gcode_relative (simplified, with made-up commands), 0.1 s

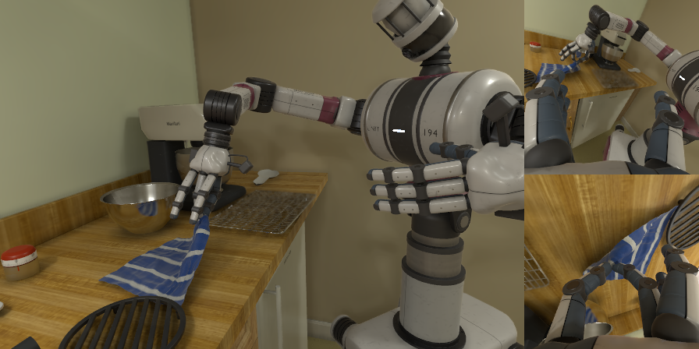R 650 -117 114, 29 6 -96, 68 69 25, 0, tips 0 -8 146, 23 78 145, 0 8 147, -23 78 145. L 428 241 241, 14 -99 -7, -95 -16 26, 126, tips 0 76 145, 23 -74 147, 0 -74 147, -23 -74 147. Camera 816 556 347, -41 -88 -22, -90 43 -5

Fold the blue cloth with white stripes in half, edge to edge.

T1 G91 G1 X-7.5 Y-10.8 Z1.6 A-0.2 B-0.2 C0.2 S0.5
